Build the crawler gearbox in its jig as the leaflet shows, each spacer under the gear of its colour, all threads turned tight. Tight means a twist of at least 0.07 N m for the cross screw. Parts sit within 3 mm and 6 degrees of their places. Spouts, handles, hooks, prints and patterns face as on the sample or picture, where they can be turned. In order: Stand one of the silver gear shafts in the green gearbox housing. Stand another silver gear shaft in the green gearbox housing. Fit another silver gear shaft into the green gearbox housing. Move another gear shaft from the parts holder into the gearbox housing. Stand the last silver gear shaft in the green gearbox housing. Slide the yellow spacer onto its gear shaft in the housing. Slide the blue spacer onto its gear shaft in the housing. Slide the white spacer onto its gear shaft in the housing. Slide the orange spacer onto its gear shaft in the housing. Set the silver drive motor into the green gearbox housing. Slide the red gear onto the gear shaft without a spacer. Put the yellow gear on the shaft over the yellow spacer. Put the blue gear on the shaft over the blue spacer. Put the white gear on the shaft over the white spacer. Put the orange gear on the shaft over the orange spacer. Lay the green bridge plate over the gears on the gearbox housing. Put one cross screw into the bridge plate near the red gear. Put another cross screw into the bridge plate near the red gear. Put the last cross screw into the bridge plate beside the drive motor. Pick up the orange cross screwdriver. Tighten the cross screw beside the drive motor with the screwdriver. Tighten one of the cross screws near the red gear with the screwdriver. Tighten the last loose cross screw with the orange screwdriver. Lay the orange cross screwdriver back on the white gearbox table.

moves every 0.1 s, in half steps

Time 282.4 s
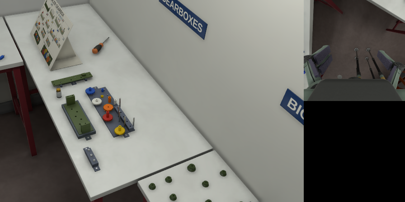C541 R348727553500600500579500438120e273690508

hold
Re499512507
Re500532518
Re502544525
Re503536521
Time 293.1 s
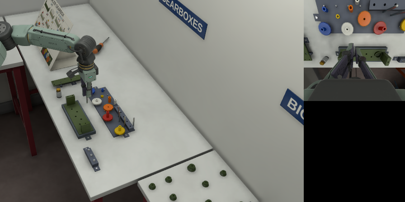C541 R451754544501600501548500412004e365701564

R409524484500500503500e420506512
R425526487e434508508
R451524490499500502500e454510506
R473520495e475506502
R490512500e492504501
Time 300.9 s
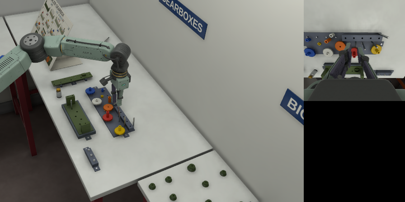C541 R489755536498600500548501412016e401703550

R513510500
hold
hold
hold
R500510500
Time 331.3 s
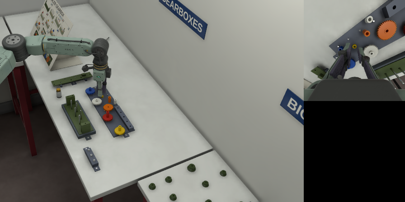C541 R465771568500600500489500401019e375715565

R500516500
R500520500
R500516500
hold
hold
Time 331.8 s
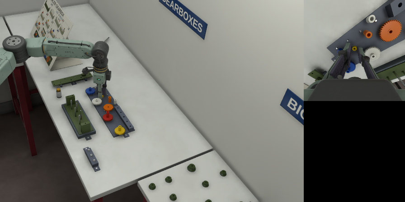C541 R465775568500600500489500401019e375717566

R500500500500500500490
hold
hold
hold
hold
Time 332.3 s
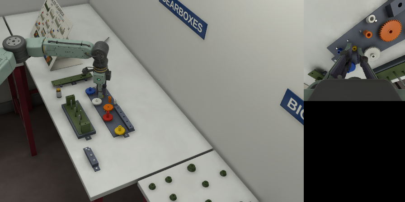C541 R465775568500600500489500401012e375717566

R500500500500500500497
R500498500500500500497
R500484500
R498468496e497478497
R484450479500508500500e486466498
R466436459500518500500
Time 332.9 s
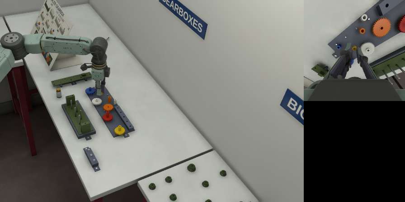C541 R463767565500600500485500401012e374713565

R450442441500524500500
R441456427499530502500e451478506
R434466419499532502500e449480505
R434472419499532502500e453484503
R439482423499530502500e459490502
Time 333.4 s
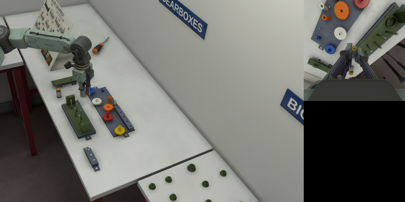C541 R447756546501600501459501409012e361707567

R449492437499526502500e469496503
R463502454499520502500
R481508473499512502500
R493508489
R498504496
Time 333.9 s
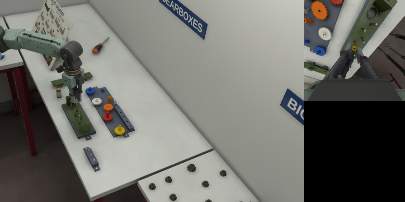C541 R440757537500600501448501415012e356707567

hold
R500500500
hold
R500502500
R500506500
R502508501
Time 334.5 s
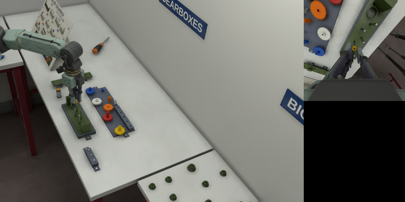C541 R440758537500600500448500414012e356708567

R502512501
R500522500
R500536500
R500550500e496520505
R500554500e496522505
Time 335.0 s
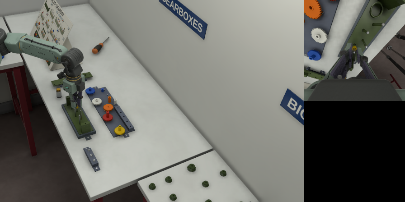C541 R440767537500600500448500415012e356711568

R500544500e496520505
R500530500
R500514500
hold
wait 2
R500502500500500500506
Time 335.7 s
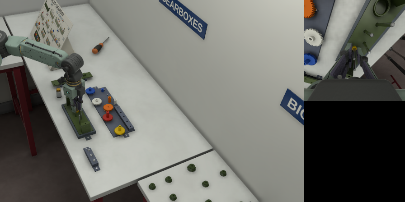C541 R440772537500600500448500414012e356714569

hold
hold
hold
R500496500
R500482500
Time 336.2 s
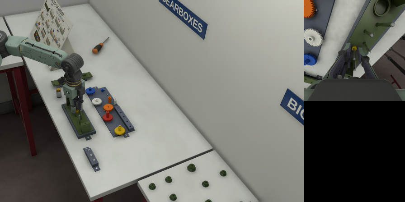C541 R440771537500600500448500414018e356714569

R500462500
R500434500
R502414501500498500500e500454490
R508428515500488500500
R518454528499476502500
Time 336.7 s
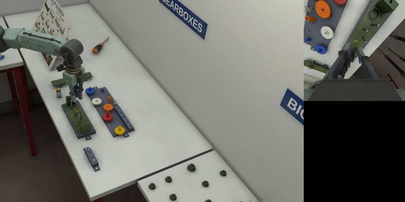C541 R442754539500600500453500412018e356706567

R525482539499466502500
R527498543500462500500
R528506544501460498500
R528510544500462500500e515494497
R528510544500462500500e518496497
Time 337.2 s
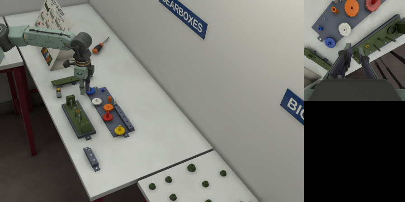C541 R449754551499600499486499401018e360705566

R527510543501462498500e515496497
R530514543501460498500
R528514544501460498500
R528516544500462500500
R528516544500462500500
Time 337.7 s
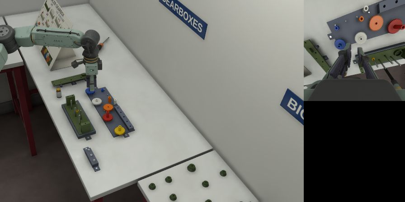C541 R457758562500600499522499403018e366705566

R528518544501462498500
R528520544501460498500e525502495
R528520544500460500500
R530520543502462501500
R527526543503462500500
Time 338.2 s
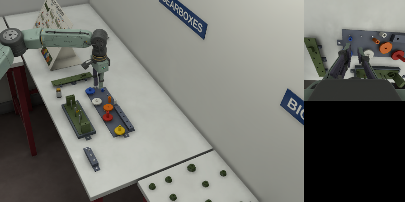C541 R464763574499600500556500417018e374708564

R526530540501464498500
R518528528501474498500
R510524516501486498500
R505512507501494498500
hold
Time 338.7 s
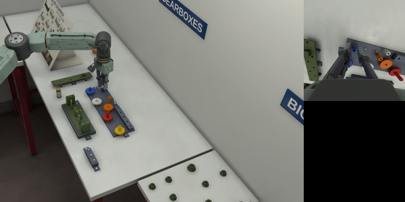C541 R468769580500600500569500428018e379712564

R500500500
hold
R500502500
R500512500
R499524502e499504502
R499526502
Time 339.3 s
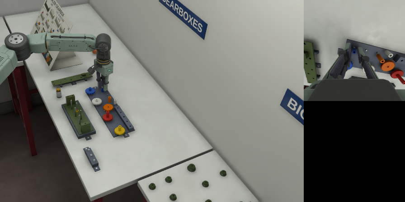C541 R467772580500600500569500428018e378712564

R500520500
R500512500
hold
hold
R500500500500500500491
hold
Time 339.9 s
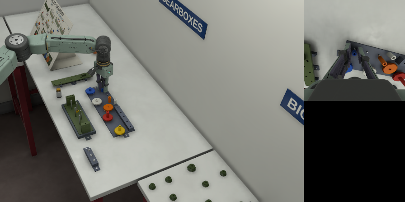C541 R467775580500600500569500428017e378714564

hold
hold
hold
hold
R498496499
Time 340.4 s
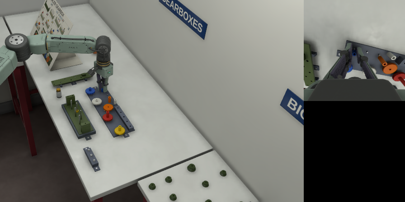C541 R467775580500600500569500428012e378714564

R498484499
R496468492500496500500
R484456469500484500500
R471452444500472500500e465460502
R462458430499464502500
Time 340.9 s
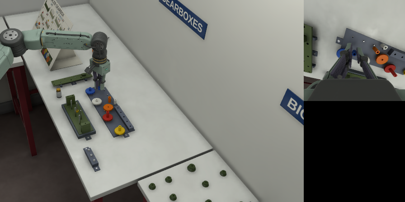C541 R463765572501600501579500438012e374708564

R459464424499462502500
R460470423499462502500e462468499
R459472421497460500500e464464496
R459476421497460500500e467470496
R459480424499462502500e475496502
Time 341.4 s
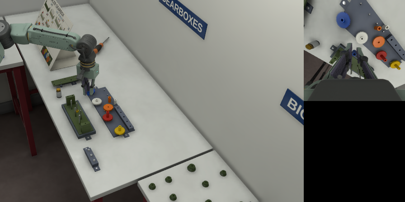C541 R452757551501600501595500470012e363699564

R460482423499462502500e476500504
R460486423497460500500e478486498
R460492426499462502500e481486497
R464498434499466502500e491512505
R476506451497476500500e496520507
